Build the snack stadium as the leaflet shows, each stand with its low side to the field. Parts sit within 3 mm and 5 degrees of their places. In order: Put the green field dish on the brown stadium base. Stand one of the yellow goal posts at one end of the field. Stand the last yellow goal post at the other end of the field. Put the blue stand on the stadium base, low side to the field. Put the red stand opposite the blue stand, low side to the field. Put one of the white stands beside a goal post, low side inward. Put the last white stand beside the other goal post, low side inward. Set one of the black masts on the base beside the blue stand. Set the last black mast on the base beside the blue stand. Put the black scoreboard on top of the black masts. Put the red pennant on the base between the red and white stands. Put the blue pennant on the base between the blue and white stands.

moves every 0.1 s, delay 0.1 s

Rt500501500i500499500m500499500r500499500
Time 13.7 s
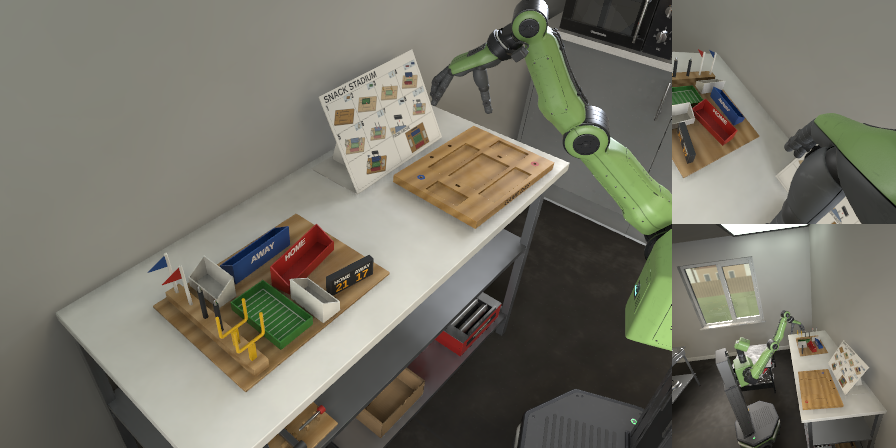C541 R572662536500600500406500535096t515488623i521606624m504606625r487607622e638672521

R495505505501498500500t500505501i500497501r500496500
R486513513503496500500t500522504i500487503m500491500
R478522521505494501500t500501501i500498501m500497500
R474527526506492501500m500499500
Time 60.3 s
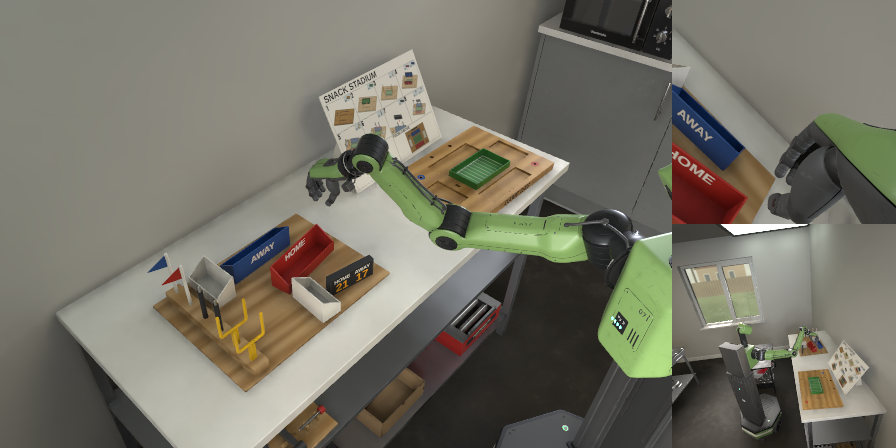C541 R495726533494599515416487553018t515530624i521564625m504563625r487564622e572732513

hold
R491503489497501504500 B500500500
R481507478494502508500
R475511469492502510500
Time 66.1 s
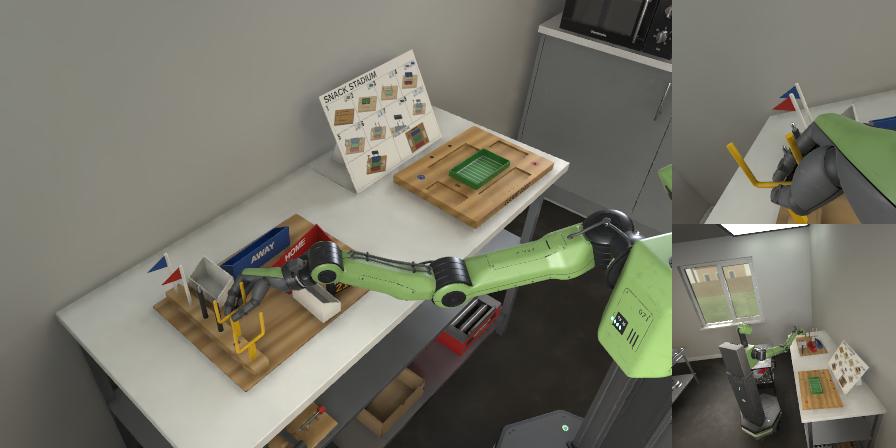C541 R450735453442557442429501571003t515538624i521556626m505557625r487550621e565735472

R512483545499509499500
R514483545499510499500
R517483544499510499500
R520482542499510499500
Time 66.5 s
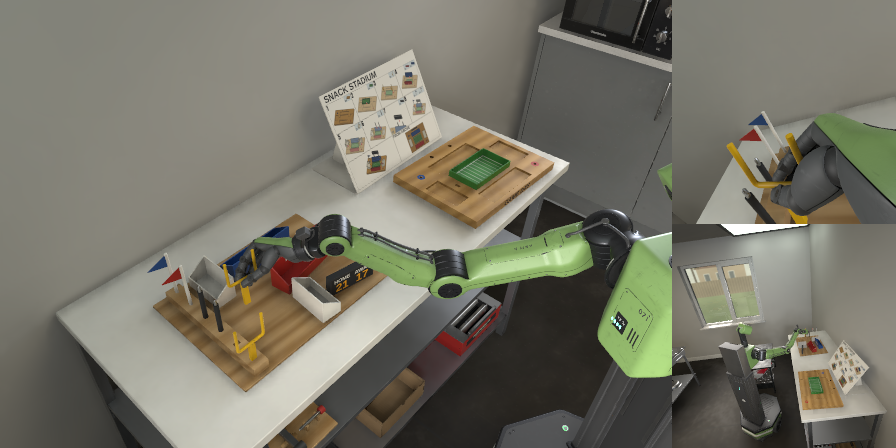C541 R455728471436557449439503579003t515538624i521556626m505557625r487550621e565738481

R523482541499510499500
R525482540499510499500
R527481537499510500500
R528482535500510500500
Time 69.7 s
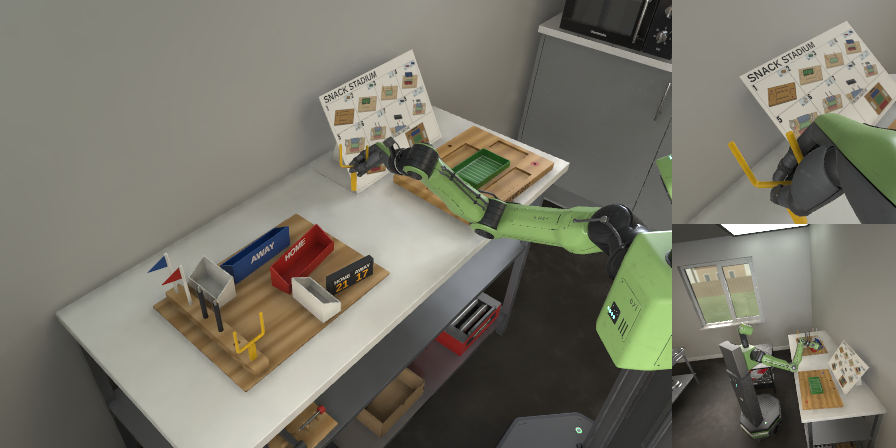C541 R519724568420558513518502598003t516538624i521556626m505556625r487550621e603748540

B500500433
B500500440
B500500451
R500500499 B500500465
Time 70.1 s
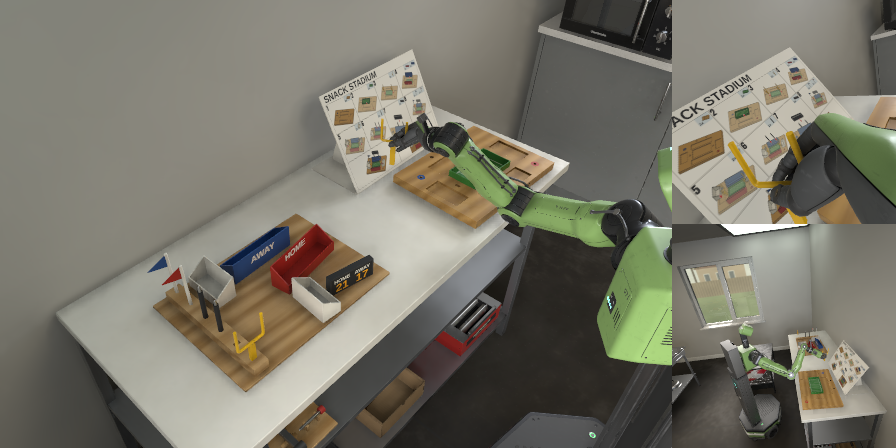C541 R546724596424558528536502593003t516538624i521556626m505556625r487550621e624748552

R499500499 B500500480
B500500490
R499500499 B498500485
B495500468
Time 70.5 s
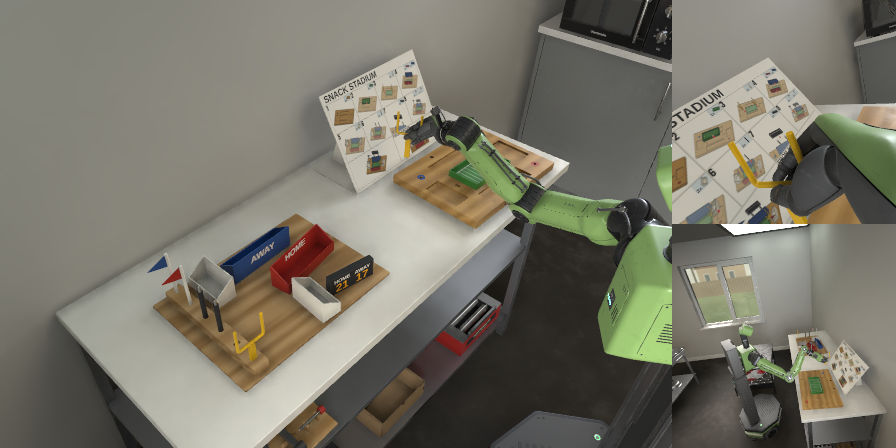C541 R555724603426558532541502591003t516538624i521556626m505556625r487550621e633748556

B491500450
R503499501 B489501439
R502499500 B489501434
B490501436
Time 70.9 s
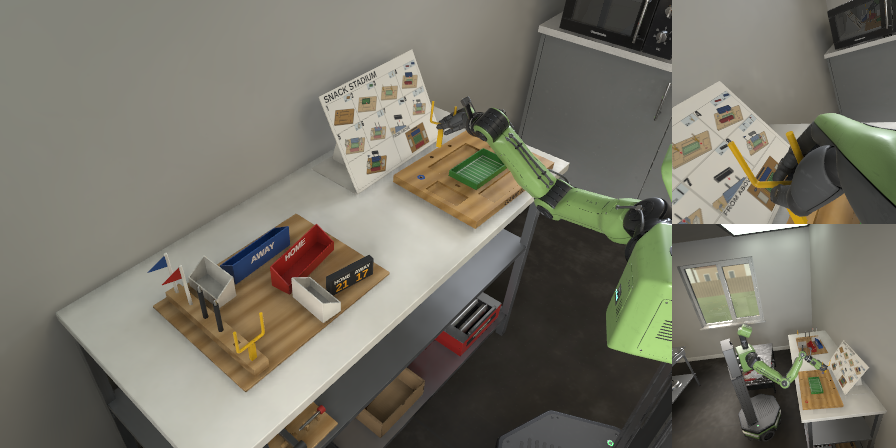C541 R585724618431558543555502584003t516538624i521556626m505556625r487550621e651748559

B491501444
B493500457
B496500474
R498500499
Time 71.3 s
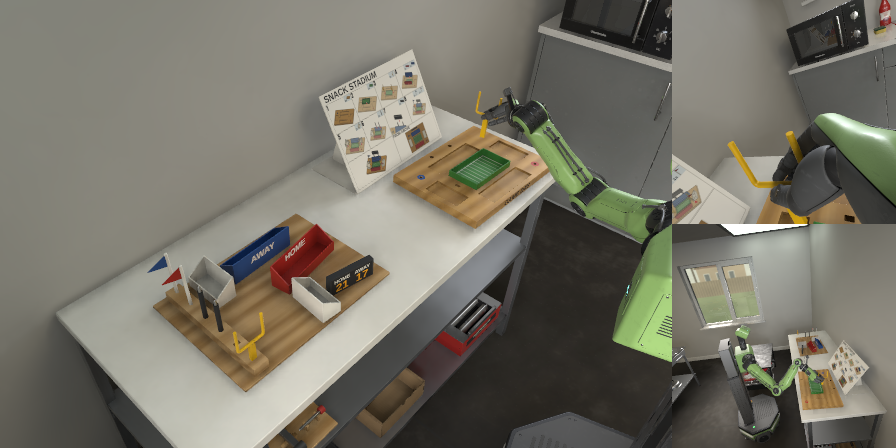C541 R616724629439558553567502574003t516538624i521556626m505556625r487550621e675748561

R497500499
R498500500
hold
hold
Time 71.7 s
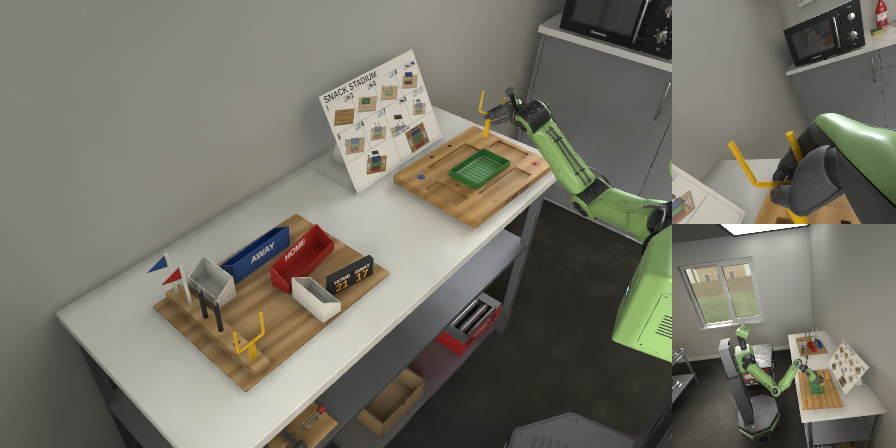C541 R617724629439558553567503574003t516538624i521556626m505556625r487550621e676748561

hold
R509509499501503499500t501512496i500490496m499495498
R520518498503505498500
R527525496504506497500
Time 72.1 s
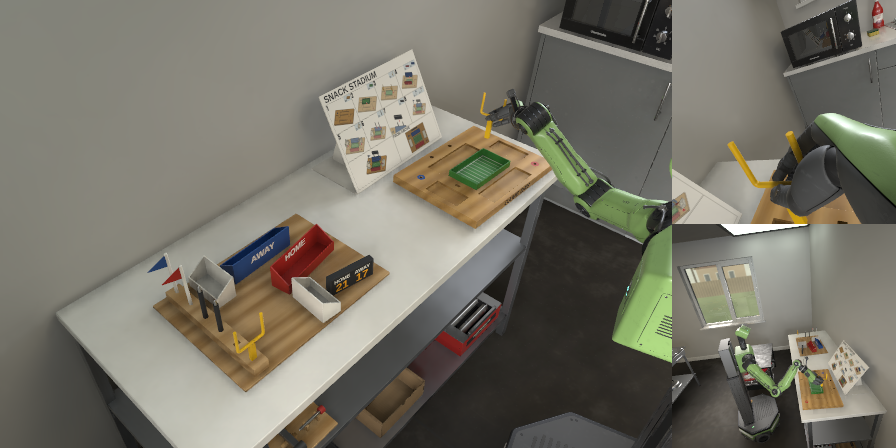C541 R619726629441558555569501572003t516538624i521556625m504556625r487550621e678748561

R527526494505506498500
R519525494504504498500
R510521496
R504513498
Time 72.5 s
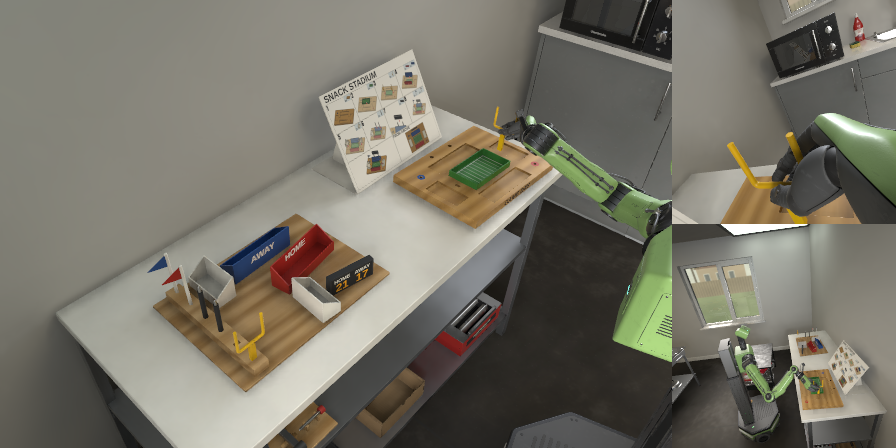C541 R629737627446556563573495568003t516538624i521555625m503556625r487550621e695750559

hold
hold
hold
hold
R500502501
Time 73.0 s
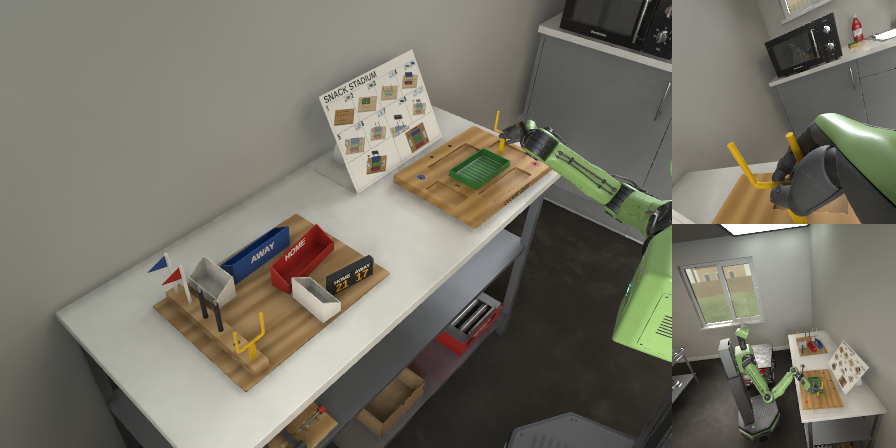C541 R630739627447556563574495567003t516538624i521555625m503556625r487550621e697751559

R500505501
R500506501499500501500
R499504500
R499503499
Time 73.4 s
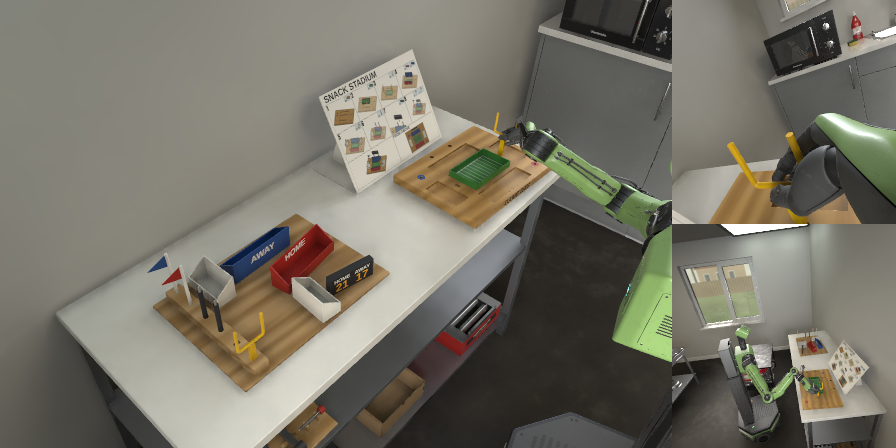C541 R630741628446557563574496567003t516538624i521555625m503556625r487550621e698751559

R500503499
R501504500
R500504500
R500502500
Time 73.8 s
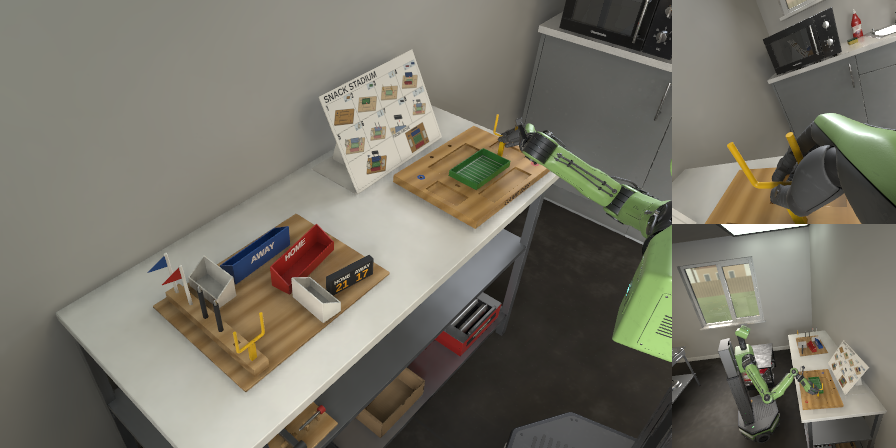C541 R630743628446557562574496567003t516538624i521555625m503556625r487550621e698752558

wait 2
R500501500
R500503500
R500505500
R500506499
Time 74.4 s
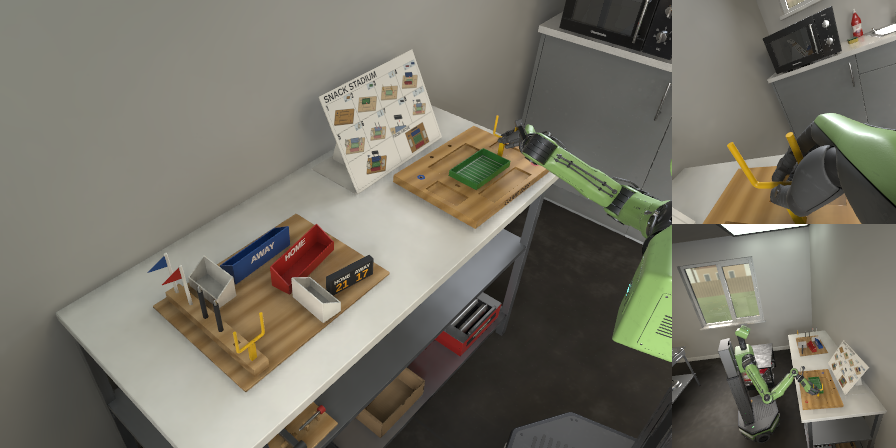C541 R630743628446557562574496567003t516538624i521555625m503556625r487550621e699752558

R500506499500499500500
R499506500
R499504500
hold
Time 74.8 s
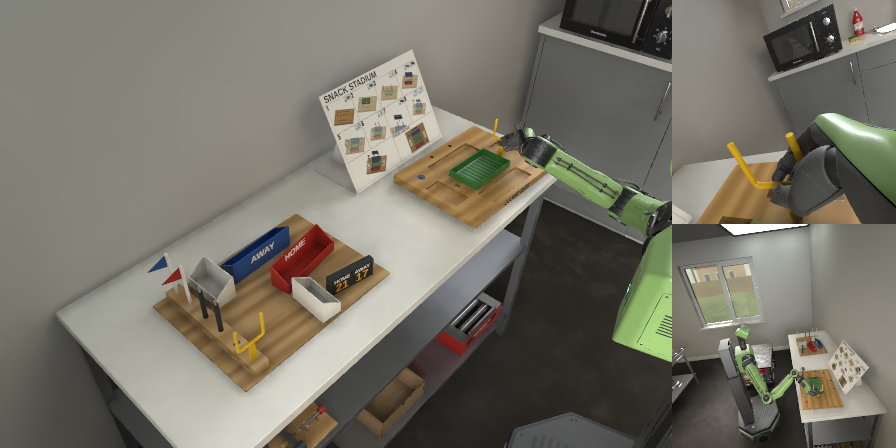C541 R630746628445557562573496568003t516538624i521555625m503556625r487550621e700752557

hold
hold
R500500500
Rt501509497i499493497m501496498
Rt500503499i500498499m500499499
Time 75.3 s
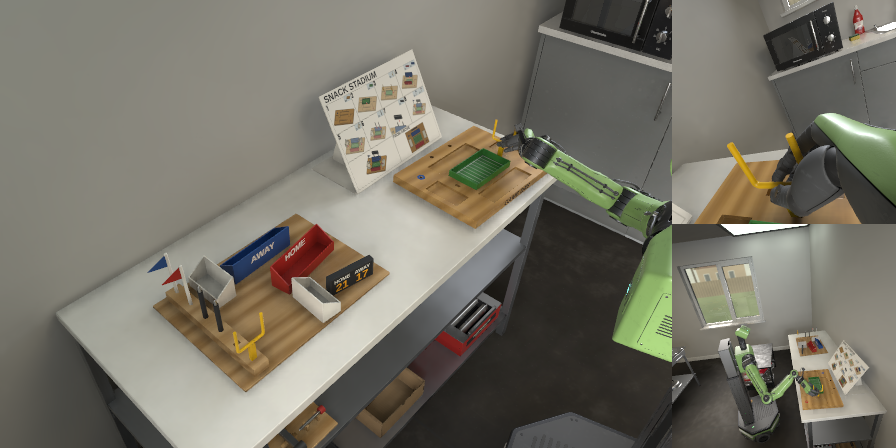C541 R630747628445557562573496568003t515538624i521555625m503556625r487550621e700753557

Rt500499500i500501500m500501500r500501500
Rt500498500i500502500m500502500r500503500
Rt500497500i500503500m500503500r500504500
Rt500496500i500504500m500504500r500505500
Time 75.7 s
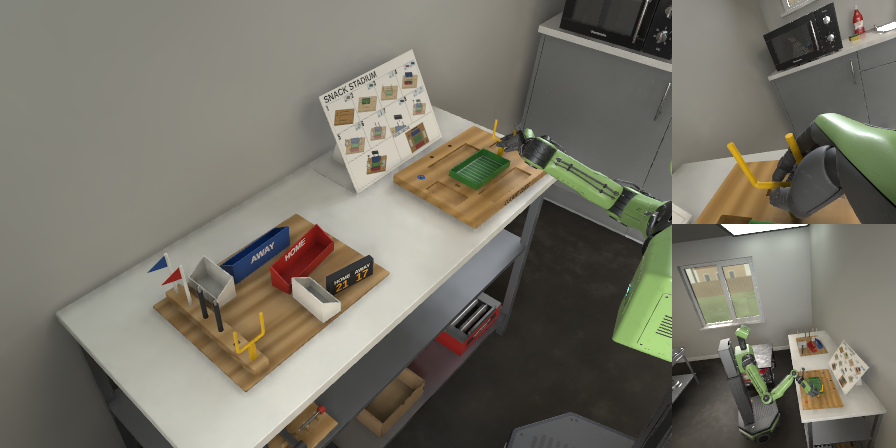C541 R630747628445557562573496568007t515535624i521557625m503558625r487552621e700753557

Rt500495500i500506500m500506500r500509500
Rr500510500
hold
hold
